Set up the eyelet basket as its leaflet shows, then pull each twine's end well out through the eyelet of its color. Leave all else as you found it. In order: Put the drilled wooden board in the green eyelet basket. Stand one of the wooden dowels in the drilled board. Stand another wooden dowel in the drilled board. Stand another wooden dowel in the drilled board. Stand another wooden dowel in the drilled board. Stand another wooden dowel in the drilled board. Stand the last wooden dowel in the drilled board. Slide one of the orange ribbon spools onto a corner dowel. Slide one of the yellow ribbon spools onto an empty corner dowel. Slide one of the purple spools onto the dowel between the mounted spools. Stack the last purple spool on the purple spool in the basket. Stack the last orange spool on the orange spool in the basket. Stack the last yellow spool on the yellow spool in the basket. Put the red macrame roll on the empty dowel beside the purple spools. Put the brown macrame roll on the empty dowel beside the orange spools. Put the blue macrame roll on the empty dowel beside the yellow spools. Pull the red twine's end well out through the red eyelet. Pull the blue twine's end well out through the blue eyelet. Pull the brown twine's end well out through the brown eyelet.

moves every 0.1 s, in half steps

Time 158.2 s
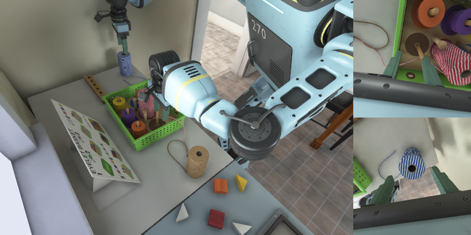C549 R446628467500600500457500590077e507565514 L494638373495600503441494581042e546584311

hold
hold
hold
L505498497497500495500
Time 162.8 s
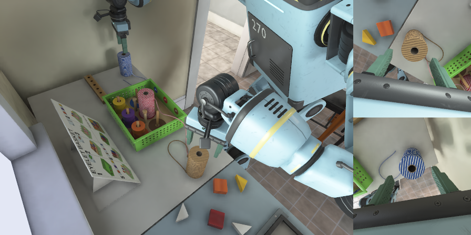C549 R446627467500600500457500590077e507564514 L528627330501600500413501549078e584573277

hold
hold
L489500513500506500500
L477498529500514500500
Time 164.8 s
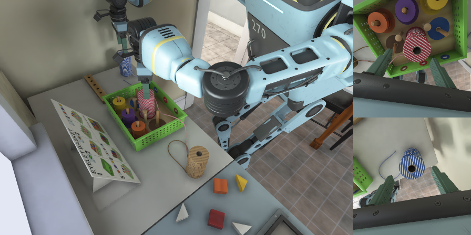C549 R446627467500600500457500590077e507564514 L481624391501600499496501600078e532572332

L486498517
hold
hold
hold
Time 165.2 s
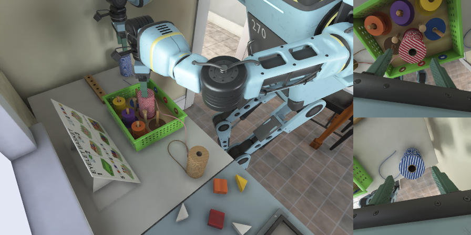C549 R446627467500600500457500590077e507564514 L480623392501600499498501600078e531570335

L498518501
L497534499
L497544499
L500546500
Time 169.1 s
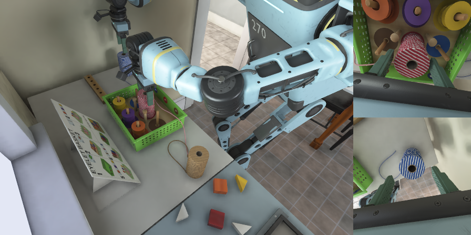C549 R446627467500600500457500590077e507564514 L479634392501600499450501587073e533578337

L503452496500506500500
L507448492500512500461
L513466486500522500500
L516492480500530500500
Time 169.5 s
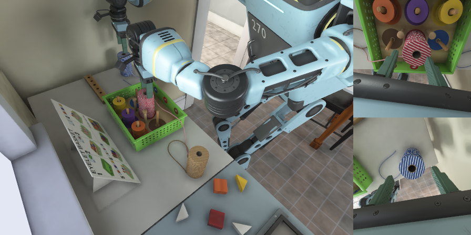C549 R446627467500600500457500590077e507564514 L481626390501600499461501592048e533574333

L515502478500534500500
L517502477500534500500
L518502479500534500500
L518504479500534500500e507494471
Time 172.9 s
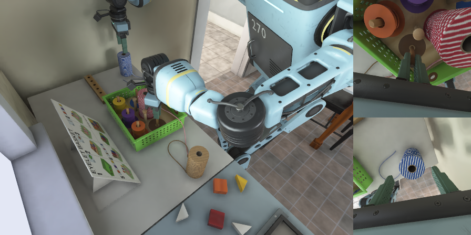C549 R446627467500600500457500590077e507564514 L491644376500600499527501596009e541581318

hold
hold
hold
L500490500
L500484500
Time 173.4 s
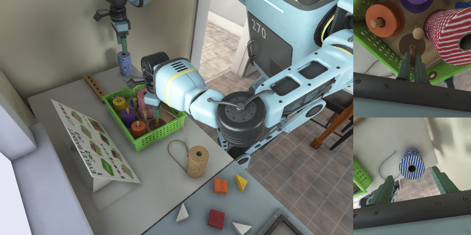C549 R446627467500600500457500590077e507564514 L491642376500600499527501596009e541580318

L500482500
L500484500
L500490500
hold
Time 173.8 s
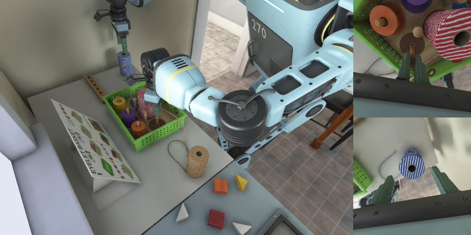C549 R446627467500600500457500590077e507564514 L491640376500600499527501596009e540579317

hold
L500490500
L500476500
L500460500
L500450500
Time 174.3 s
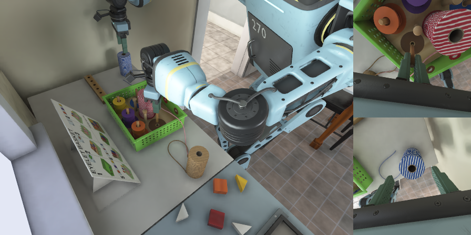C549 R446627467500600500457500590077e507564514 L491634376500600499527501596009e540577317

L500456500
L500470500
L500486500
hold
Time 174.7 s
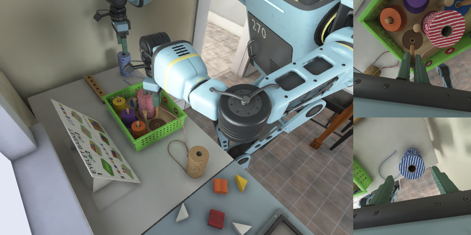C549 R446627467500600500457500590077e507564514 L491627376500600499527501596009e539574316

hold
hold
L500516500
L500532500
L501544502e504514503
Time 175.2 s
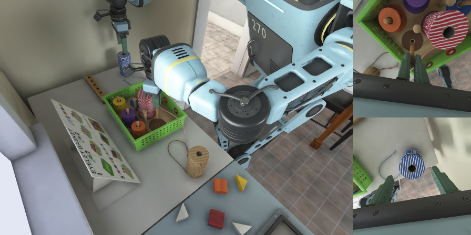C549 R446627467500600500457500590077e507564514 L491631376501600499527501596009e539575317

L501548502
L500540500
L500532500
L500524500
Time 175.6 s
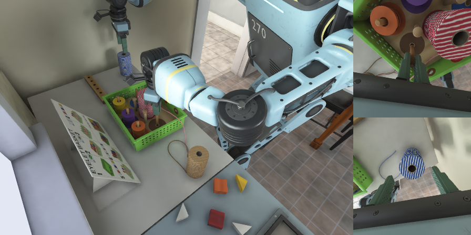C549 R446627467500600500457500590077e507564514 L491640376501600499527501596009e540579318

L500518500
L500518500
L500522500
L500526500
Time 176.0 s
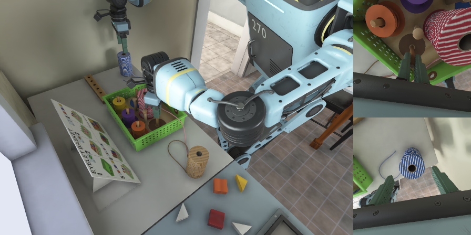C549 R446627467500600500457500590077e507564514 L491643376500600498527502596009e541581318

L500528500
hold
hold
hold
L500508500
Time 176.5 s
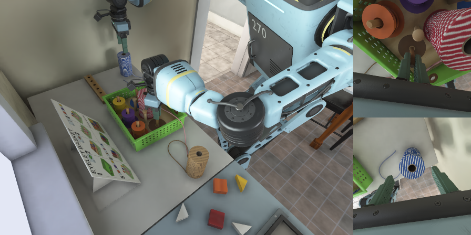C549 R446627467500600500457500590077e507564514 L491645376500600498527502596009e541581319

L500504500502500499513
hold
L500500500
hold
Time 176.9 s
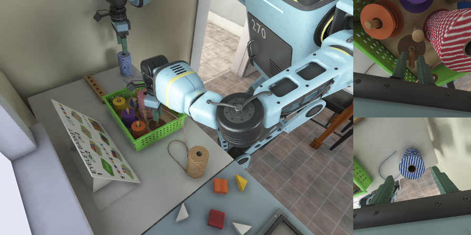C549 R446627467500600500457500590077e507564514 L491646377501600499527501596022e541582319

L500496500
L500480500
L500456500
L500434500
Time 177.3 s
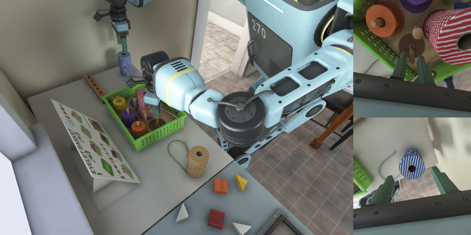C549 R446627467500600500457500590077e507564514 L491641377501600499527501596022e540580318

L503422496500498500540e491460484
L512430484500488500540
L523450471500476500540
L531476460500468500539
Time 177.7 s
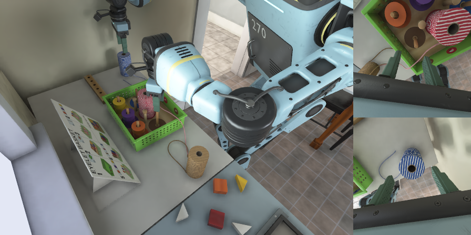C549 R446627467500600500457500591077e507564514 L494626373501600499518501598052e541573312

L533494455500464500500
L534502454500462500500
L537504455500462500500
L537502455500464500500
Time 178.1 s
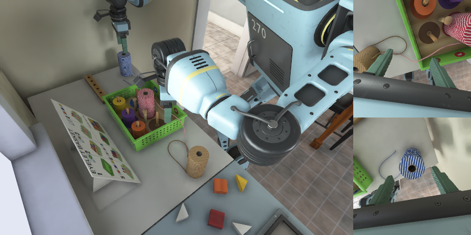C549 R446627467500600500457500590077e507564514 L501625363500600499490501599077e548575302

L536502453499464498500
L534502454499462498500e539498458
L535502456500462500500e542496459
L537504455500464500500e544500460
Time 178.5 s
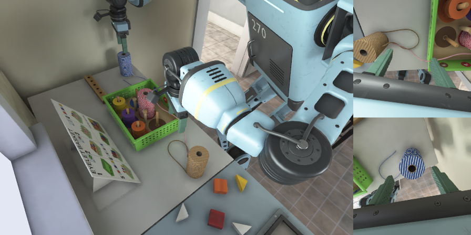C549 R446627467500600500457500590077e507564514 L509626353501600499462501592077e557575293

L536502453500464500500
L534502454500462500500
L535502456500462500500
L535502456500464500500
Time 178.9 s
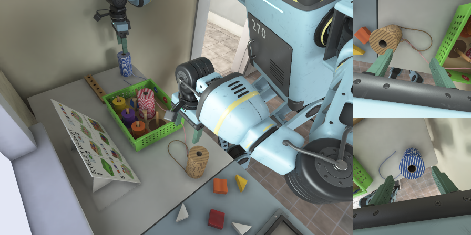C549 R446627467500600500457500590077e507564514 L517626343501600500437501577077e568575285

L534502454500464500500
L534502454500462500500
L533502457499464498500
L528500467500472500500
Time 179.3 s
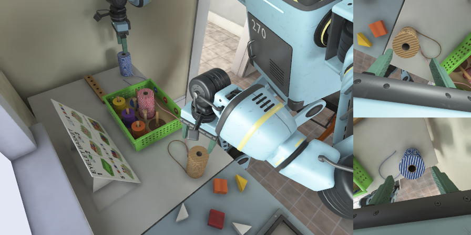C549 R446627467500600500457500590077e507564514 L525627333501600500418501557077e579574278

L520502478500482500500
L509502488500492500500
hold
hold
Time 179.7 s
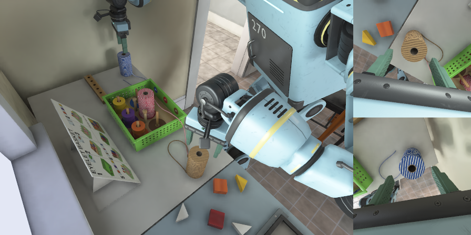C549 R446627467500600500457500590077e507564514 L527627330501600500413501549077e584573276

hold
L497512499
L496526500
L496538500e496508505
L496544500
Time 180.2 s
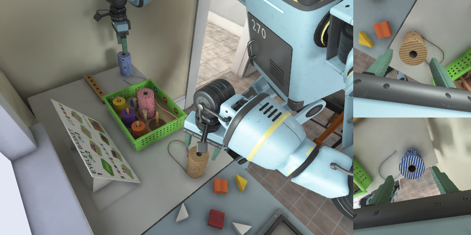C549 R446627467500600500457500590077e507564514 L527632330501600500413501550077e583574277

L496544500
L498542501
L500536500
L500528500
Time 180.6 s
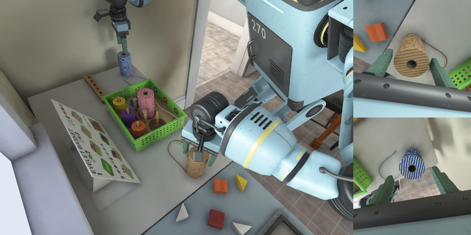C549 R446627467500600500457500590077e507564514 L526641330501600500413501549077e583578278

L500516500
hold
L500500500
hold
L500500500500500500495
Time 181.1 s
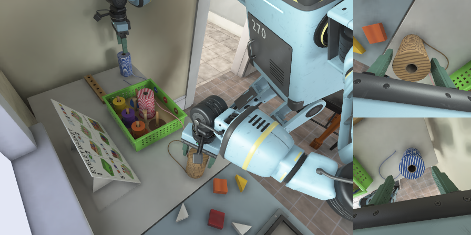C549 R446627467500600500457500590077e507564514 L526643330501600500413501550077e583579279

hold
L500500500500500500495
L500500500500500500495
L500500500500500500495
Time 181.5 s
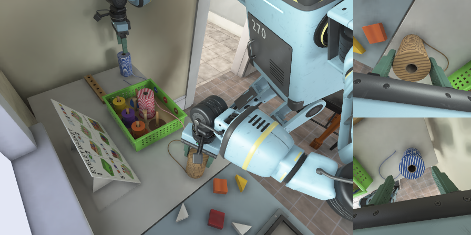C549 R446627467500600500457500590077e507564514 L526643330501600500413501550067e583579279

L500500500500500500495
L500500500500500500495
hold
L500496500500500500495
L500484500500506500500
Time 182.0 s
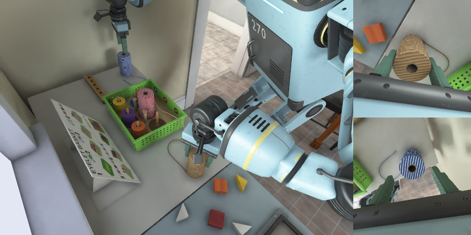C549 R446627467500600500457500590077e507564514 L526643330501600500413501550063e583579279

L498468501500514500500
L498446501500524500500
L500428500500532500500
L500420500500536500500
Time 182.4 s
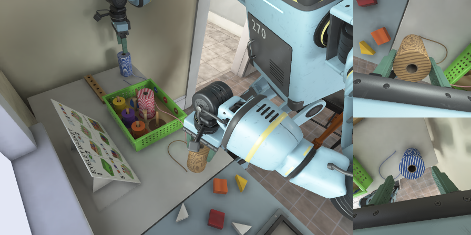C549 R446627467500600500457500590077e507564514 L526630330501600500425501567063e583574277

L500422500499538498500e491462491
L500422500499538498500
L500422500500536500500
L500424500500536500500
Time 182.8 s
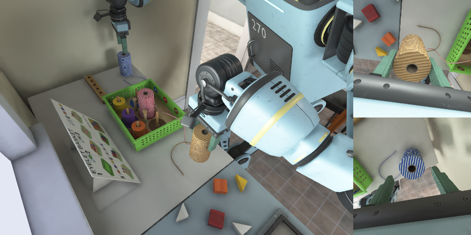C549 R446627467500600500457500590077e507564514 L526613330501600499447501585063e581567276

L498424496500536500500
L490426485500536500500
L480430472500536500500
L474436460500538500500
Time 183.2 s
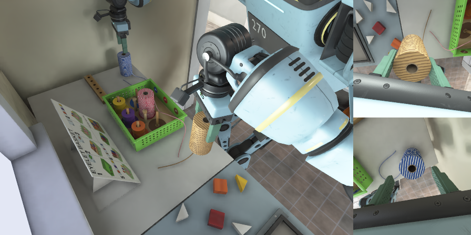C549 R446627467500600500457500590077e507564514 L523598325501600499474501596063e579560275

L470438453500538500500e499458494
L466436450500536500500e497450495
L466436450500536500500e495454498
L467438452500538500500e494456501
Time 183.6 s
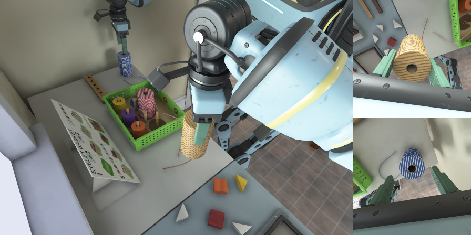C549 R446627467500600500457500590077e507564514 L516584314501600500502500600063e578551274

L467448461500538500500e490462503
L465474482498536501500e481472508
L464506508498536501500e473490513
L465524532498538501500e466504516
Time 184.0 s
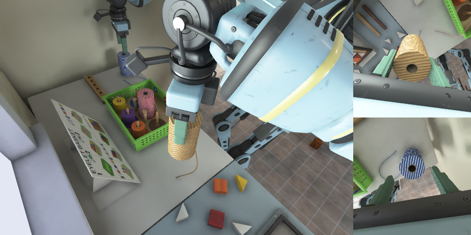C549 R446627467500600500457500591077e507564514 L508581312500600499530501595063e575545276

L472538549500538500500e464512517
L480536559500536500500
L484530563500536500500
L484528563500538500500
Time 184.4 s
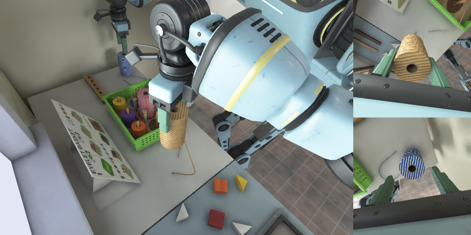C549 R446627467500600500457500590077e507564514 L503589325500600499556501583063e566548280

L484530563500538500500
L484532563500536500500
L484530563500536500500
L484528563500536500500
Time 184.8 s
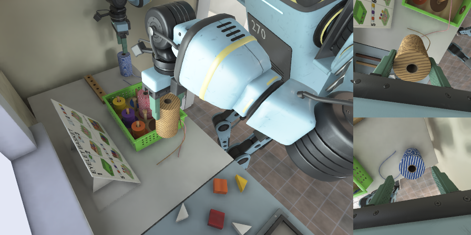C549 R446627467500600500457500590077e507564514 L500596339500600498577501563063e557552287

L484530563500536500500e464510533
L483530561500538500500e464508535
L485530560500538500500e465512537
L486530562502536499500e465516540
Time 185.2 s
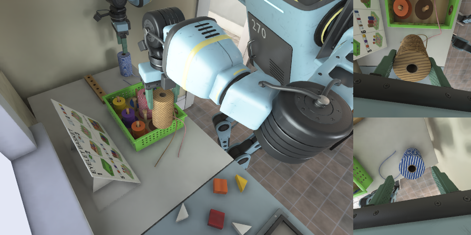C549 R446627467500600500457500590077e507564514 L497604353499600499592501539063e549555295

L484530563500536500500e466514541
L484530563500536500500e467512543
L484528563500536500500
L485528560500536500500
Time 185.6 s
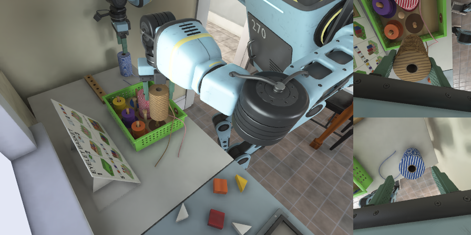C549 R446627467500600500457500590077e507564514 L493611367499600499599501511063e541558305

L486528558500536500500
L489522547500528500500
L492514532501518502500
L497504515501510502500
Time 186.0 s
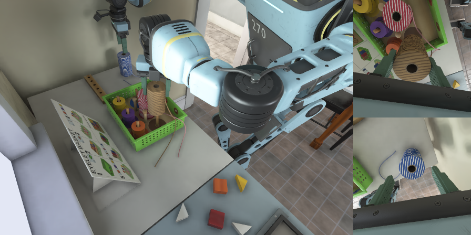C549 R446627467500600500457500590077e507564514 L491616376499600499600501492063e537561313

L500500504
hold
hold
R500514500 L503506501
R500528500 L504518500
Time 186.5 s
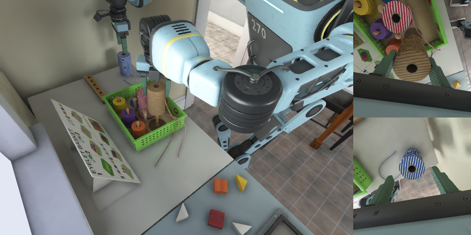C549 R446628467500600500458500591077e507565514 L491616376499600499600501492063e537562313

R500540500 L504524500
R499544498 L502524499
R499546498 L500536500
R500542500 L500548500
